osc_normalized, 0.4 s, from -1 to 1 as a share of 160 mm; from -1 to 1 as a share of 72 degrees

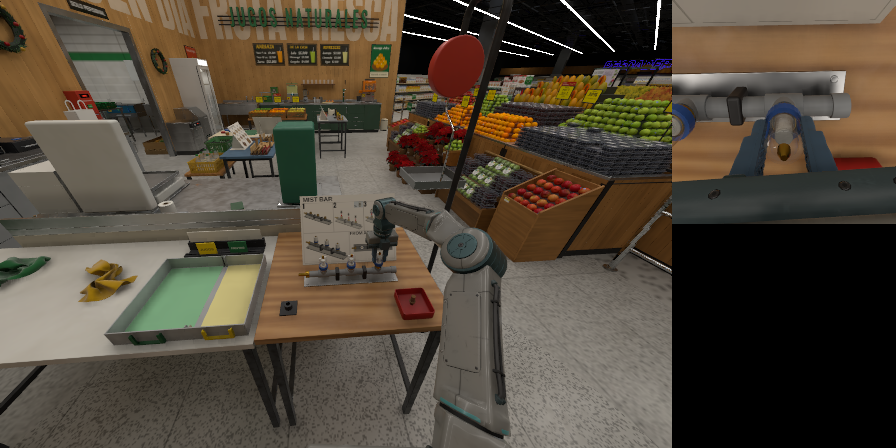R 700 0 97, -1 0 -100, 18 -98 0, 30. Camera 13 152 690, 84 2 -53, 3 -100 0

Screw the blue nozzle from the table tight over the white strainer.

[-0.001, 0.001, -0.002, 0.000, 0.000, -0.485, 0.99]
